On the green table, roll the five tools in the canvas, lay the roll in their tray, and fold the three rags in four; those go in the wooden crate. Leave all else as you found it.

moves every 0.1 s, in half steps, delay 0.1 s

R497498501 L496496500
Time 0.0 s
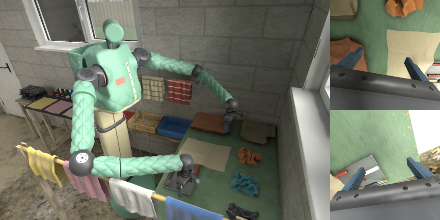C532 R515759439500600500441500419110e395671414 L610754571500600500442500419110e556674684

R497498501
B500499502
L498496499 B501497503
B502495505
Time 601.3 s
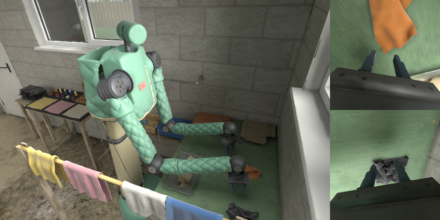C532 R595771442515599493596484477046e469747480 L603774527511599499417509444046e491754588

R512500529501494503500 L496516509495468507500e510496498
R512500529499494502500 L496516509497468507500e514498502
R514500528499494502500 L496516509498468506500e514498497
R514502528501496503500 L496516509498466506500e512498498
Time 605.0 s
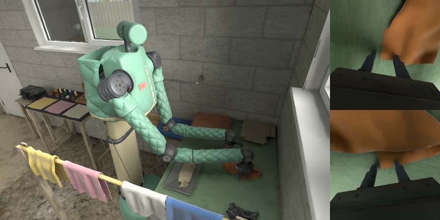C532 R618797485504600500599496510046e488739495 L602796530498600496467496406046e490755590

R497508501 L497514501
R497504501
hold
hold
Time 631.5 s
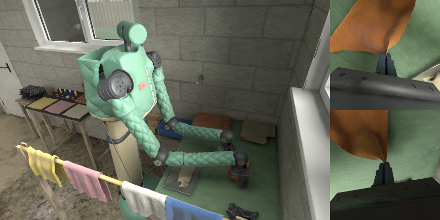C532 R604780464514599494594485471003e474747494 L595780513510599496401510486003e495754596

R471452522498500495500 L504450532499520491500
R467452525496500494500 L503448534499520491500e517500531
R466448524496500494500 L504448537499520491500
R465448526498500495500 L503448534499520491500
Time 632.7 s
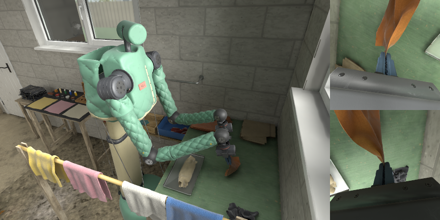C532 R586749479530594488589467469003e458754504 L597748532530595488407532520003e503754620

R471442522497504488500 L500442526501512487500
R469444521498504488500 L500442526501512487500
R469442521498502490500 L499442523499512487500
R469442521498502490500 L497442523499512487500e517494522
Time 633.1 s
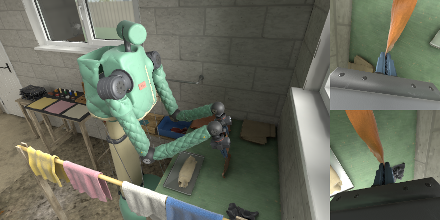C532 R581739483537592485586460468003e455755506 L598738537537592486412539527003e506753625

R470442520498504490500e497502518 L497442523499510487500
R471446518498504488500 L498446521500510489500
R482464512 L499464513501506494500
R492486503
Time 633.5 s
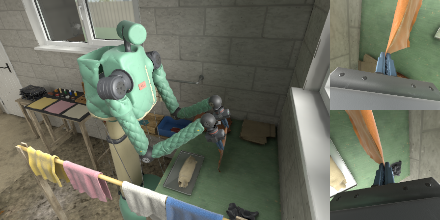C532 R576728487543588483582453467003e453755510 L598727542543589482418546533003e509752631

hold
hold
hold
L496496500
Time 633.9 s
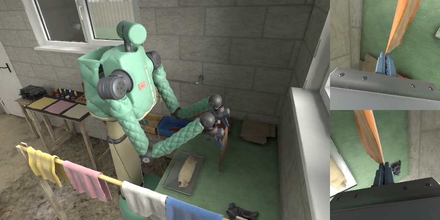C532 R576727487543589483582453467003e452755510 L598727542543589482418547533003e510751631

R493496501 L494496499
L494496499
hold
hold
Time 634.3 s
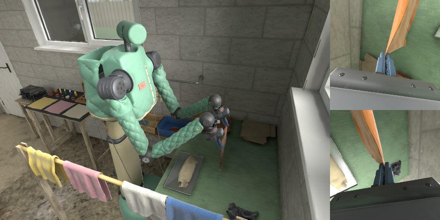C532 R575727488543588483582453467003e452755510 L597727542543588482418547533003e509751631

hold
hold
R496496498
R491496501 L491496501
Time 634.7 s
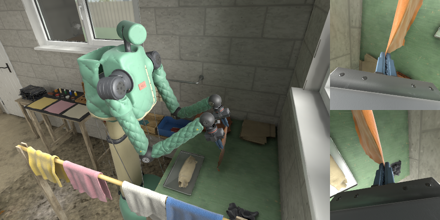C532 R575727487543589483582453467003e452755510 L597727542543589482418547533003e509751631

R478498506 L477498508
R466500509 L466500514
R460502511 L463502515
R463504510 L467504512500502500500
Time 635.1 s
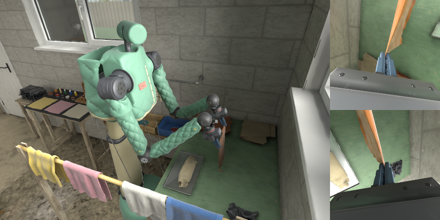C532 R571727489543588483582453467003e449756510 L593727544543588482418547533003e507752633

R470508509499502502500 L469508511
R473510508 L474510510502500501500
R476512505e483504510 L478510510
R479514504502500501500 L480514507501500503500
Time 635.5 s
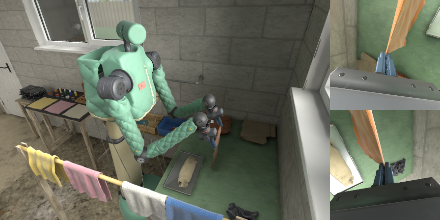C532 R565729491543589482582454466003e443758511 L587729546543589482418546533003e502753637

R481522505501500503500 L482520507e479506504
R483526504 L484526506
R486532503501500503500 L485532504502500501500
R489532500 L490532502503500503500
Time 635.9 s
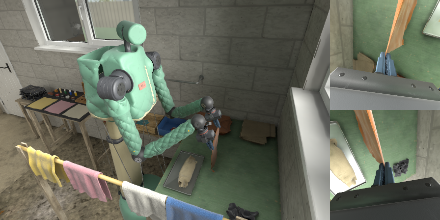C532 R562735492541589483583455466003e438759513 L584734548541589482417545534003e497754639

R497528497501500503500 L500526500
R505524493500500504500 L506524496503500503500
R512518492502500505500 L513520495503500503500
R517516490 L518518493502500505500
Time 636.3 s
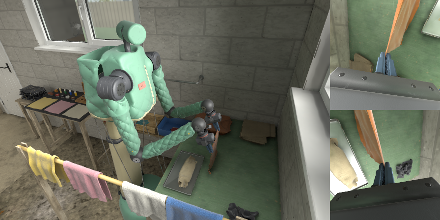C532 R563741492538591484584459466003e436759513 L585741547539591484416542534003e496755641

R521516487501500503500 L522516490502500505500
R522516485500500504500e529494497 L523514488
R523516488502500505500 L523514488503500503500
R523516488 L524516491503500503500
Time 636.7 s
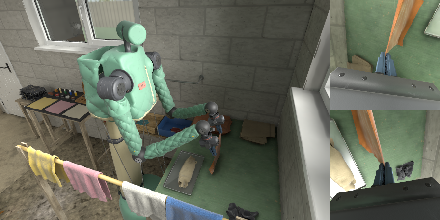C532 R567745490536592485585461466003e439758513 L589744545536592485415539535003e498754639

R523518488501500503500 L524518491503500503500
R523520488502500505500 L523518488501500503500e517498477
R523520488502502505500 L524518489500500504500
R523520486500502504500 L524520489502500505500
